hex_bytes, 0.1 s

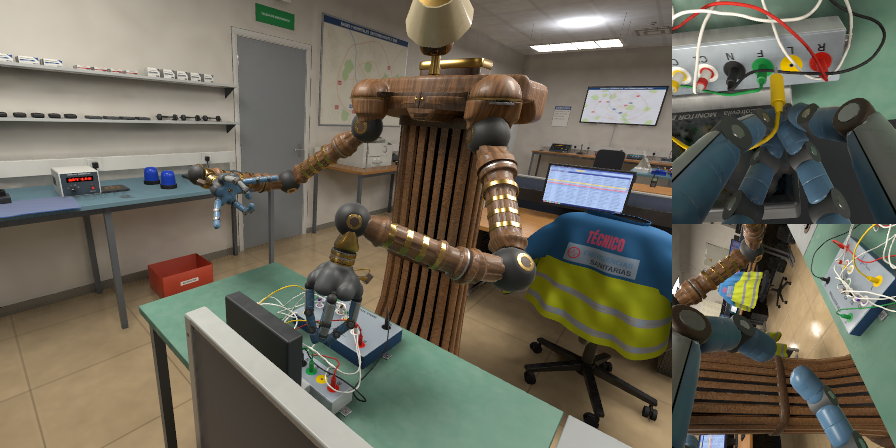R -280 313 1183, 83 21 -51, 7 87 48, 24, tips 0 -22 163, 146 0 157, 0 22 163, -146 0 157. L -8 500 699, -20 96 -20, 98 19 -10, 11, tips 0 19 180, 11 -3 182, -4 -11 183, -2 4 176. Base. Camera 661, 2 30 95, 100 -5 0

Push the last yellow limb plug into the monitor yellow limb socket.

800800800800800800E028008008008008008008008008008008008007F78328C27DA82F7B3FFF8007DA8057F1803801800800800827801803800800800
